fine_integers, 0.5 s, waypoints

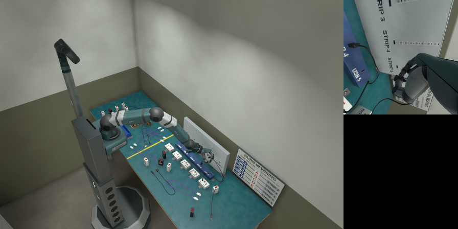R 576 -525 160, -2 -70 -72, 100 -1 -2, 4, tips 19 32 107, 19 59 109, 6 45 62. Base. Camera -431 -1198 1617, 51 57 -65, 75 -66 1
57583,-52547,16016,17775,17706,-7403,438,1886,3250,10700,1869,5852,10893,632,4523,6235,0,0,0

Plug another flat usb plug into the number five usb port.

57590,-52735,8401,17861,17602,-7359,0,2154,5608,9166,2364,3605,9250,633,4572,6140,-3,0,2
